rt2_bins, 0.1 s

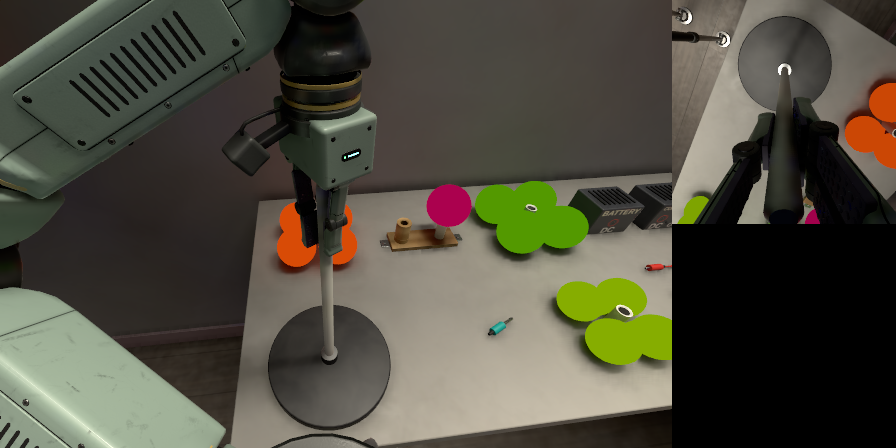R 491 -25 322, -1 0 -100, 88 47 -1, 14. Base. Head -6 42. Camera 239 -9 565, 74 -8 -67, -11 -99 0

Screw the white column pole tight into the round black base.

0 128 128 128 128 128 128 235 128 128 128 128 128
